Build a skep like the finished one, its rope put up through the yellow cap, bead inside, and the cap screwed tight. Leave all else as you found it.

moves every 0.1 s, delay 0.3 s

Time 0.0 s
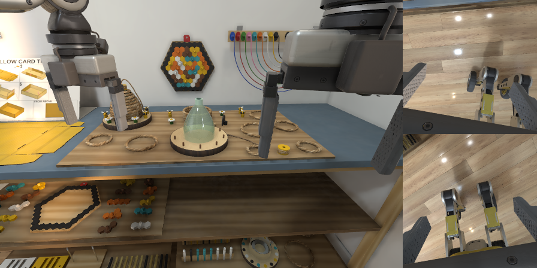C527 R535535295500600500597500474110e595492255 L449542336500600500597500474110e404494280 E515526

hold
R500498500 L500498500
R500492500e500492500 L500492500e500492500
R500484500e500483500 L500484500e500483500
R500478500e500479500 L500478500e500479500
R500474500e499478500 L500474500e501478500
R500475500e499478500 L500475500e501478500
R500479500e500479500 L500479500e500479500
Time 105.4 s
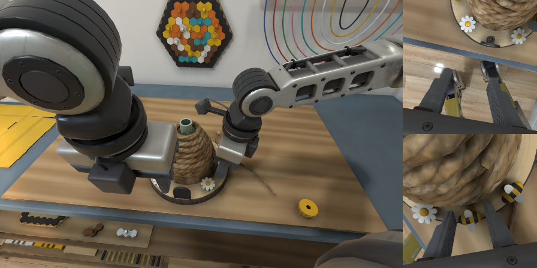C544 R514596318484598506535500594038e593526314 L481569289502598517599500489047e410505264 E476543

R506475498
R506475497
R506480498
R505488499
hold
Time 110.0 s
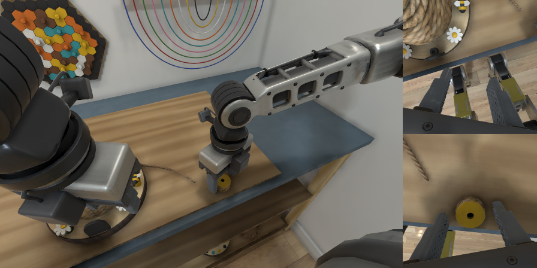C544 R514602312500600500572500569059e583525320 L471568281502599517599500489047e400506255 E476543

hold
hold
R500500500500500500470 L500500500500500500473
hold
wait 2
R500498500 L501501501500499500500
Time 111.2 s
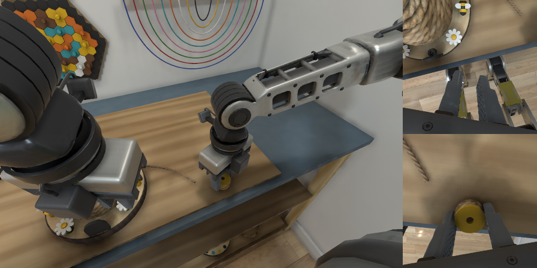C544 R515598312500600501572500569037e584525319 L473571285500599515600500502020e404507260 E476543

R559496510 L527528544495459497500
R559501510 L526527542496461497500
R553501510 L523523538497464496500
R541500508 L518518530498472496500
R528500505 L512513521499482497500
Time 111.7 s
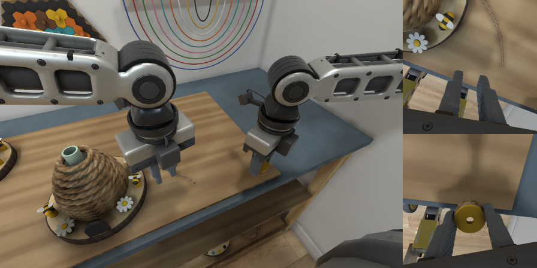C544 R542593316499600500572501569037e612532297 L486586307496600503574501567020e425515275 E476543

R514500503 L506506511500491499500
L502501503
hold
hold
L500500500500500499500
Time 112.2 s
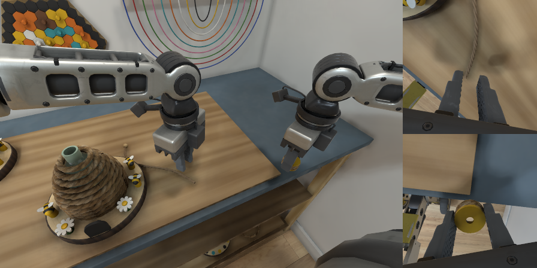C544 R555593319500600500572500569037e619537284 L492592317499600500550500586020e433521279 E476543

hold
L496504502500498500500e499498499
L489511506500493500500
R500500500 L487518507500492500500
L491523504500495500500
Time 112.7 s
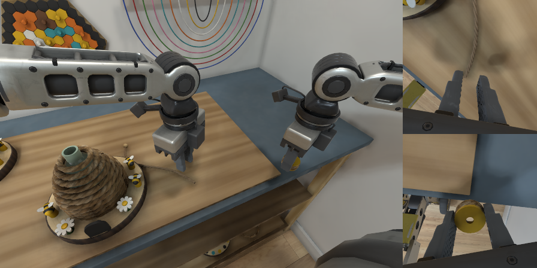C544 R555593319500600500572500569037e619537285 L492592317500600500549500587020e433521279 E476543

L496524502
L499521501500499500500
L500515500
hold
hold
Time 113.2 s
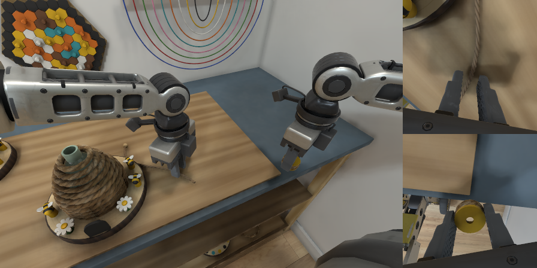C544 R555593319500600501572500569037e619537285 L487603319500600500542500591020e431527280 E476543

hold
L500500500500500500480
hold
hold
hold
R496499503502497502500 L500494500
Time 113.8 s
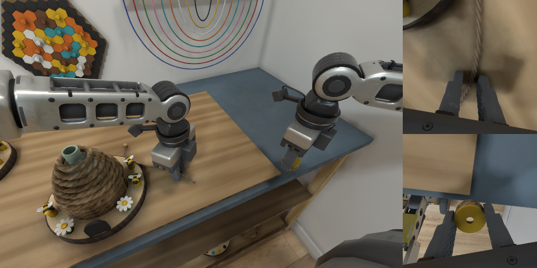C544 R555593319500600500572500569037e619537284 L488605319500600500542500591004e431528280 E476543

R488497509506491506500 L499484500500499500500
R478495515510484513500 L494480504498491495500
R469493519513478519500 L487483511496479487500e475500492
R464492522513474523500 L481489516496470480500e464508488
R461490522512472526500 L478493519497466477500e458513483
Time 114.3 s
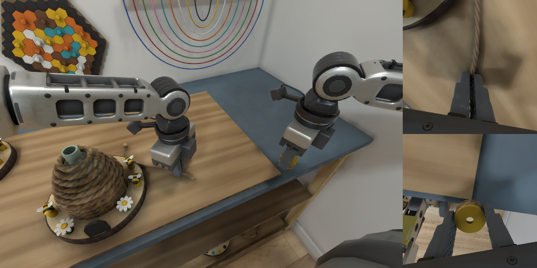C544 R553592321496600504568500574037e619537284 L487602319500600500541500591004e431526279 E476543

R461489521510472527500 L486497520499469479500e467515485
R462488518507472527500e494497513 L503500520501477483500e484514492
R465489517503473527500 L518502518502485487500
R467488517500475527500 L529503514502492491500
R471488514499478524500 L532504509502498495500
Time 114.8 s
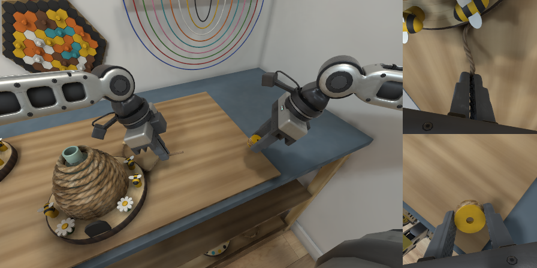C544 R533588332450585512524501597037e620537283 L479597328534594503490500599004e414532273 E476543

R478491510499483519500 L528504507502500497500
R486493506499489513500 L520503505501500498500
R493496502500495506500 L509501502
hold
hold
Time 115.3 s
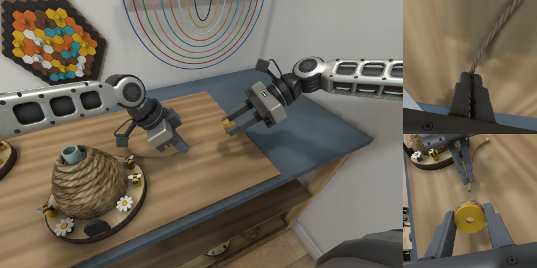C544 R517582340418554483480501598037e610533299 L493598335548587512476500597004e419537276 E476543

L500500500
R500501500
R495507497
R488515494
R484519493
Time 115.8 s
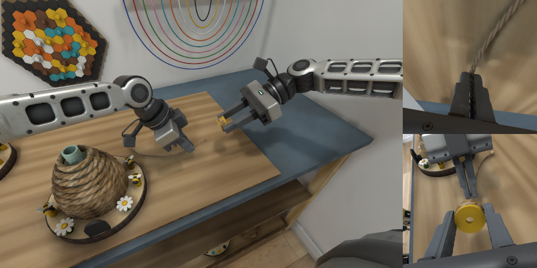C544 R515581340416550480476500597037e609533301 L495598335548587512476500597004e421537276 E476543

R484519494500501500500
R485515495
R487511496
R488507498
R490506499
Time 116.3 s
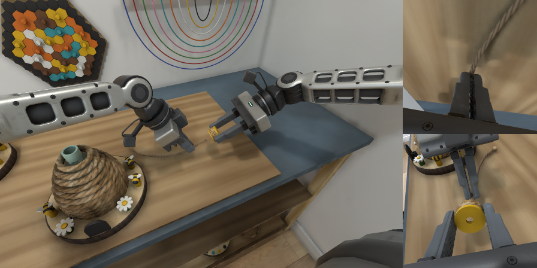C544 R508589337416550480477500597037e605535305 L495598335548587512476500597004e421537276 E476543

R492504500
R494503500
R494503500
R494503500
R497502500
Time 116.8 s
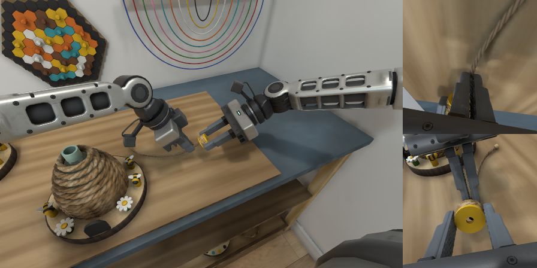C544 R503592337416550480477500597037e602536308 L495598335548587512476500597004e421537276 E476543

hold
R500500500e504515494
hold
hold
hold
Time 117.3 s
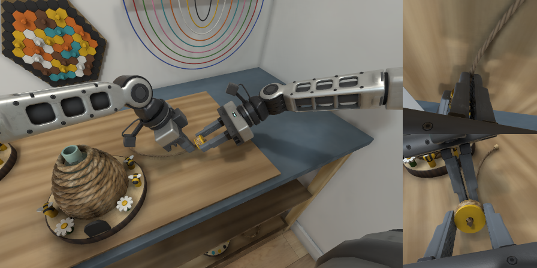C544 R500594337416550480477500597037e601539309 L495598335548587512476500597004e421537276 E476543

R495502499
R492504499500499500500
R494503499
hold
hold
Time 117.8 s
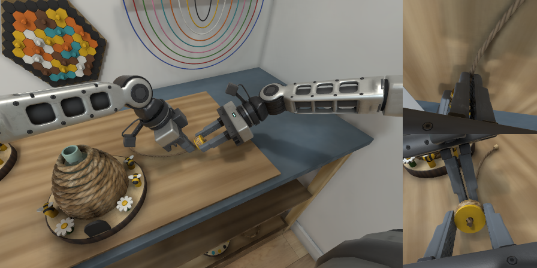C544 R499594336416550480477500597037e600541309 L495598335548587512476500597004e421537276 E476543

hold
L500500500500500499510
L500500500500500499508
L500500500500500500500
hold
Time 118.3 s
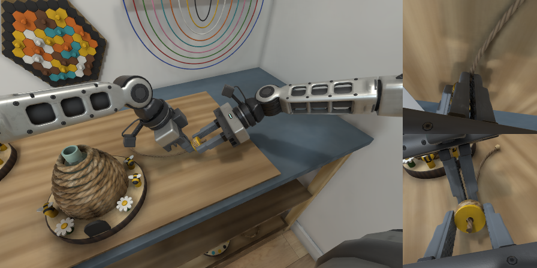C544 R498595336416550479476500597037e600541309 L495598335548587512476500597004e421537276 E476543

L499498500
L494491499
L492482498
L501478500e499486499
L512479502e509486504
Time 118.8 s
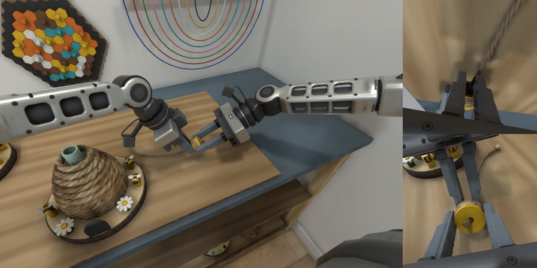C544 R498595336416550479476500597037e600541309 L495597335549587512476500597012e420537276 E476543

R500501500e500503500 L518483504e514489506
L519487504
L512493503
hold
hold
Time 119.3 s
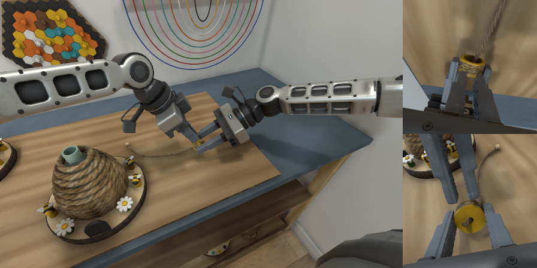C544 R498595336416550479476500597037e600542309 L500586336548587512476500597012e424531278 E476543

hold
L500500500
L501502501
L503507501
L505510501
L506509501
L505509501
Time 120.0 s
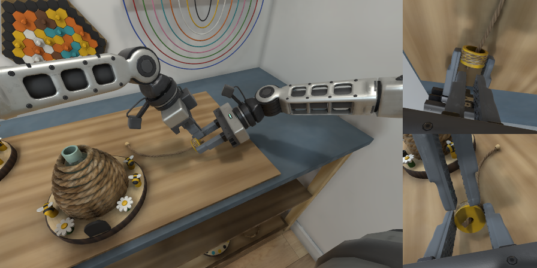C544 R498595336416550479476500597037e600542309 L501586337549587512476500597012e425531278 E476543

L504509501
L504508501
L505507501
L504506500
L501503500
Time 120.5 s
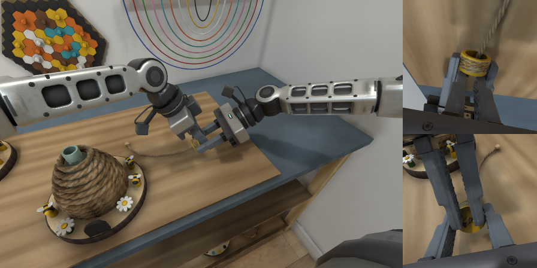C544 R498595336416550479476500597037e600542309 L503591337549587512476500597012e428534279 E476543

hold
hold
hold
hold
L500500500500500500488
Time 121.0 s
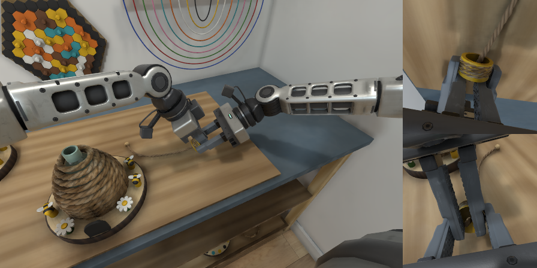C544 R498595336416550479476500597037e600542309 L505593338549587512476500597012e429535279 E476543

hold
hold
hold
L500498500
L499491500500500501500
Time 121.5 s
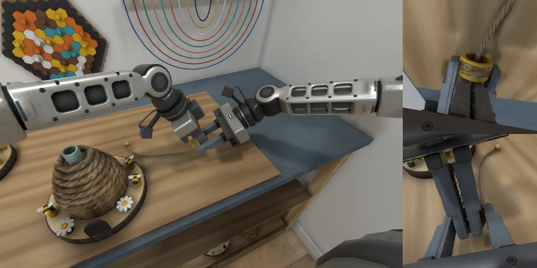C544 R498595336416550479476500597037e600542309 L505593338549587512476500597004e429535279 E476543

R500499500 L498482500499500503500
R501496500501500497500 L496470499499500504500
R502492500502500493500 L493460499499500504500e501471498
R503487500503499488500 L487452497499500504500
R504485501503499484500 L483449496499500505500
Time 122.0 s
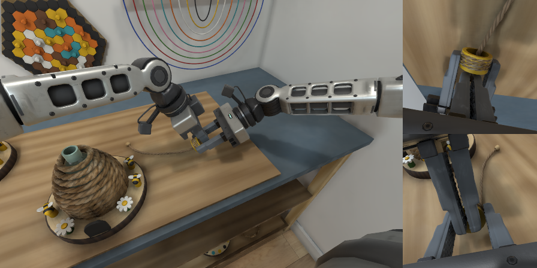C544 R498595336416550479476500597037e600542309 L504589338547588512476500597004e429533279 E476543

R505483502504500481500 L479450495498501505500
R507483502505500479500 L474453494498501505500
R508482502506500478500 L467458492499500505500
R509481502506500476500e483471509 L461463490499500505500
R511479503507501474500e479467509 L455472488498500505500
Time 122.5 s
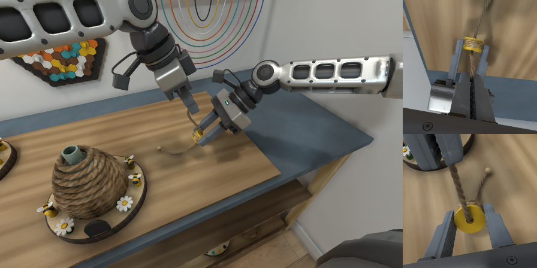C544 R500588337431570482475500597037e599533311 L497564336539592510476500597004e427517277 E476543

R511478503507501473500 L452481488498500505500e476487482
R511480503506500474500 L453493488498500505500e475493482
R510482503506500476500 L458501489499500504500e476498484
R508485502504500482500 L468507492499500503500
R506490501503500487500 L479507495499500503500
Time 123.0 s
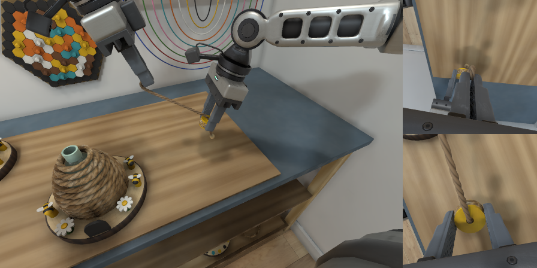C544 R506577338470595493476500597037e589517315 L474546330530595508476500597004e417507268 E476543

R504495501 L490505498
hold
R500500500500500500500
hold
L500500500
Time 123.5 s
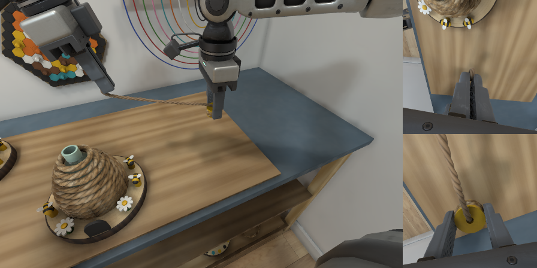C544 R510569339500600500476500597037e578508317 L459548327525597506476500597004e408507263 E476543

hold
R498500499 L498499500
R492497496 L491497500500501500500
R485493492500499500500 L482494501500502500500
R476490487 L472493501500504500500
